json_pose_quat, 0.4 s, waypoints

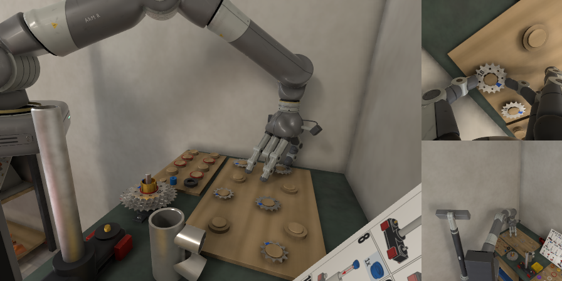R 751 -191 31, 0 0 -100, -98 -19 0, 54, tips 0 -40 165, 30 114 166, 0 37 168, -30 111 168. Camera 259 -678 320, 43 85 -31, 90 -44 4
{"arm": {"position": [0.751, -0.191, 0.031], "rotation": [0.001, -0.772, 0.636, 0.001], "gripper": 0.054, "thumb": [0.000, -0.040, 0.165], "index": [0.030, 0.114, 0.166], "middle": [0.000, 0.037, 0.168], "ring": [-0.030, 0.111, 0.168]}}

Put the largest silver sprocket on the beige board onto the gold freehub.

{"arm": {"position": [0.733, -0.192, 0.057], "gripper": 0.039, "thumb": [0.000, -0.033, 0.163], "index": [0.030, 0.103, 0.173], "middle": [0.000, 0.026, 0.165], "ring": [-0.030, 0.099, 0.174]}}
